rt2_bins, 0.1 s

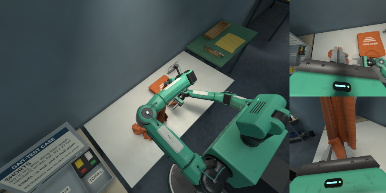R 590 -143 989, 4 98 -22, 100 -4 -1, 40. L 620 -75 1376, 69 19 -70, -12 -93 -36, 4. Base. Camera 182 487 2240, 44 -36 -82, -68 -73 -4

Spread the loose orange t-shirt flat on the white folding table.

0 129 128 127 128 128 128 162 128 128 128 128 128 128 255 128 128 128
